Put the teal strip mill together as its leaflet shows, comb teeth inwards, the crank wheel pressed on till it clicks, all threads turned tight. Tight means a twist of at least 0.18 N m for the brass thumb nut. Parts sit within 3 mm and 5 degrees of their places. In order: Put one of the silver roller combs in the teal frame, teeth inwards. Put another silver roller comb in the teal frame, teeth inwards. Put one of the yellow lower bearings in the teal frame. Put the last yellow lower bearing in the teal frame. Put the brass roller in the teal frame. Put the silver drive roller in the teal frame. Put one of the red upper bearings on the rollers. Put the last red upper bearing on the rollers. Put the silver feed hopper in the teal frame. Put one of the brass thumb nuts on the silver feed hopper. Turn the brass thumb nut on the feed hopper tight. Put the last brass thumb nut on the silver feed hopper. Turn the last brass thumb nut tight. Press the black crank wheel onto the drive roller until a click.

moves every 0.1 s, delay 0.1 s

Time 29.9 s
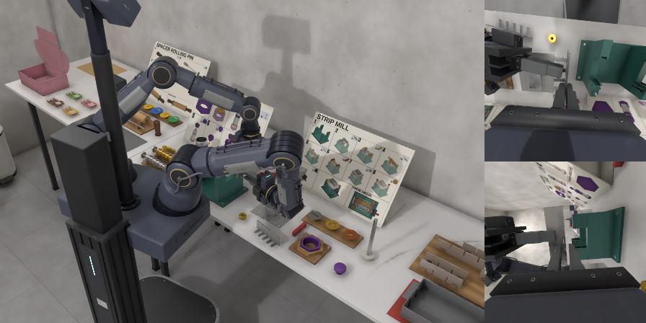C534 R505743593439500579500600500014e530670520 L508739600500600499427500568003e436649607

R500499499
R501499496
R504500492
R509500487
R511500482500498497503
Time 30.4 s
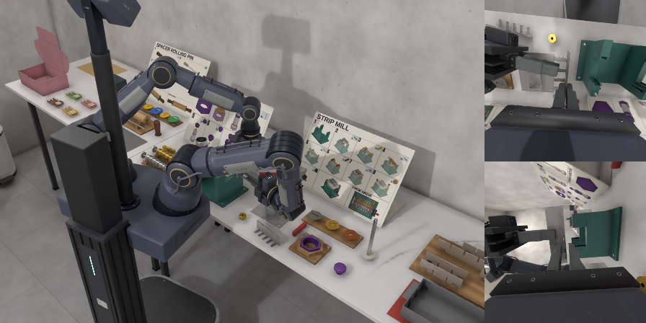C534 R507743591439500579500600500014e530670520 L508739600500600499427500568003e436649607

R510502479499495492500
R508505478498490486507 L497498500500498500500
R505508478498485479500 L493497501500494500500
R503511478497481474500 L488494503500488500500
R502512478497479471503 L481491506500481500500
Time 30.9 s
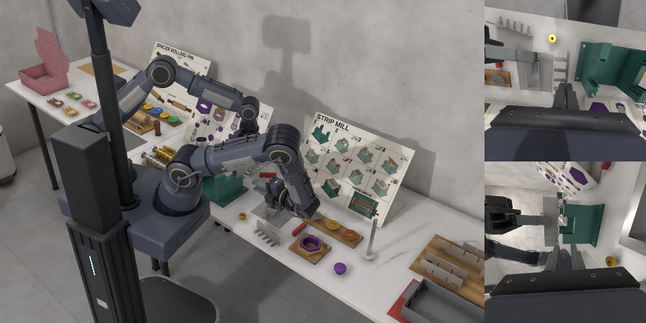C534 R512746579428520567526597499021e527664520 L506738600500600499422500563003e435648607

R503513478497478469500 L474489508500474500500
R504513478496478469500 L469487509501469500500
R505512477496477468500 L466487510501465500500
R507512477496478469500 L466490511500465500500
R508512477496478469500 L466495511500465500500
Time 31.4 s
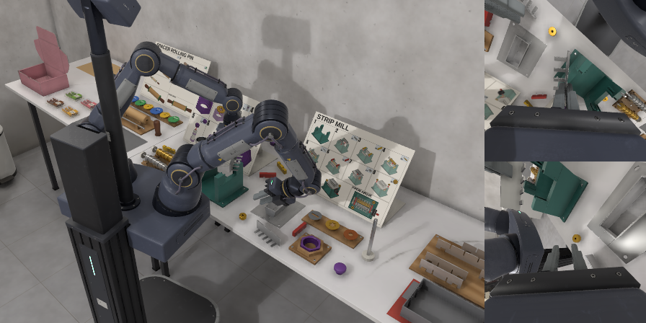C534 R514754566433566533573567515024e519650526 L491733605500600500401500512003e423637605

R509511478496478469500 L466500510500465501500
R509510478496478469500 L466504510500465501500
R510509478496478469500 L466507511500465500500
R510509480496479470500 L469510510500467500500
R509511483497482474500 L474513508500473500500
